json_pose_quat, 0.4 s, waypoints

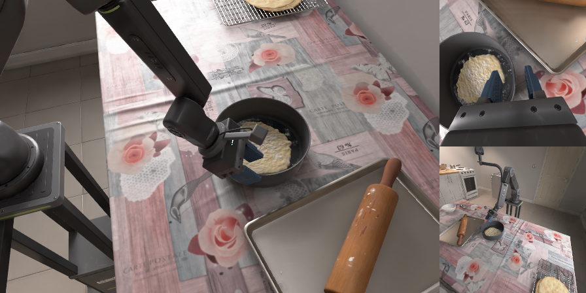R 451 -96 92, 62 -29 -73, -42 -91 0, 43. Camera 323 -395 637, 12 55 -82, 96 -27 -4
{"arm": {"position": [0.451, -0.096, 0.092], "rotation": [0.079, 0.909, -0.198, 0.359], "gripper": 0.043}}

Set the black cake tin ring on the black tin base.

{"arm": {"position": [0.414, -0.080, 0.170], "rotation": [0.076, 0.909, -0.198, 0.359], "gripper": 0.094}}
